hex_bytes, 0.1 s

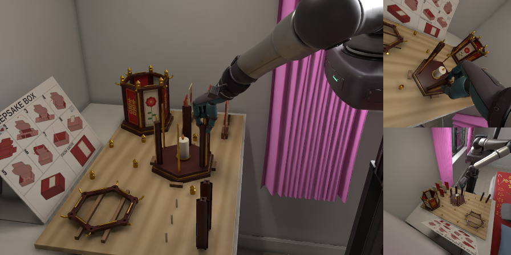R 38 511 935, -1 100 2, -78 -2 63, 2, tips 15 34 124, 16 59 125, 6 45 63, -10 42 56, -21 40 52. Base. Camera 696, 0 48 88, 100 0 0

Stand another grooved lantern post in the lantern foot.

8057FC7FE800800800FFF800800800800800800800800800800800800800800800800800800
